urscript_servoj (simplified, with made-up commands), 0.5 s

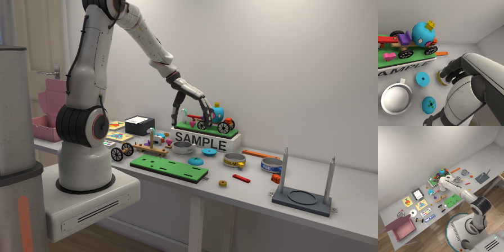R joints -17 12 110 -62 64 68, 605 42 162, -10 -9 -99, 71 -70 -1, 116, tips 21 -2 177, 30 135 178, 6 135 178, -18 136 173, -40 137 151. Torso joints 462. Base. Camera -429 -768 532, 75 59 -28, 63 -78 5
servoj([-0.3009, 0.2122, 1.9191, -1.0867, 1.1090, 1.1915])
rq_move(38)
set_thumb([0.021, -0.002, 0.177])
set_index([0.030, 0.135, 0.178])
set_middle([0.006, 0.135, 0.178])
set_ring([-0.018, 0.136, 0.173])
set_little([-0.040, 0.137, 0.151])
set_torso([0.462])
set_base([0.000, 0.000, 0.0000])

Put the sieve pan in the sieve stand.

servoj([-0.4137, 0.5295, 1.6741, -1.1288, 1.2988, 1.3936])
set_thumb([0.022, -0.002, 0.177])
set_middle([0.006, 0.136, 0.178])
set_ring([-0.018, 0.135, 0.173])
set_base([0.000, 0.000, 0.0001])
